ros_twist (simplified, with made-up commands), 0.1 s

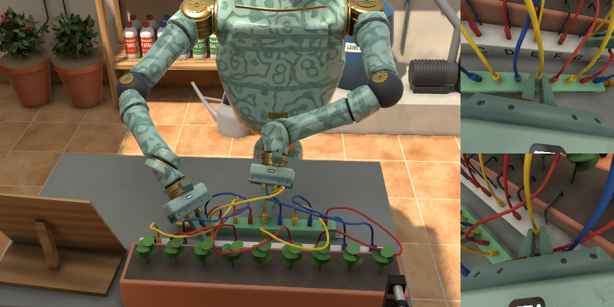R 646 -155 68, 45 54 -71, 77 -64 -1, 11. L 542 -20 60, 70 -12 -70, -17 -99 0, 11. Base. Camera 1610 26 993, -81 -10 -57, -10 99 -3

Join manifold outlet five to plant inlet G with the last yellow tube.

right_twist: {linear: {x: -0.002, y: 0.005, z: -0.053}, angular: {x: 0.00, y: 0.00, z: 0.00}}
right_gripper: {position: 0.000}
left_twist: {linear: {x: -0.004, y: -0.005, z: -0.045}, angular: {x: 0.00, y: 0.00, z: 0.00}}
left_gripper: {position: 0.000}
cmd_vel: {linear: {x: 0.000, y: 0.000}, angular: {z: 0.00}}
